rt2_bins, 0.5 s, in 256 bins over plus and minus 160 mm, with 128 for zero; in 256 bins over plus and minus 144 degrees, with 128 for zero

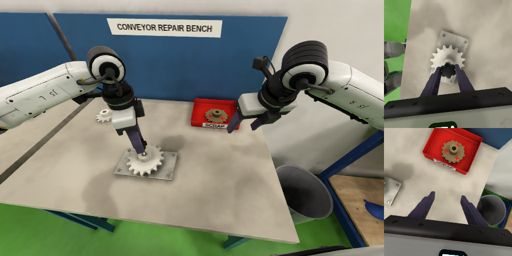R 458 -230 163, 38 1 -93, 2 -100 -1, 76. L 467 119 127, 1 1 -100, 98 18 1, 40. Base. Head -9 45. Camera 150 -12 497, 70 -10 -71, -15 -99 0

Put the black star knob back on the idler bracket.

0 127 108 130 128 128 125 103 128 127 119 128 128 128 194 128 128 128 128 128
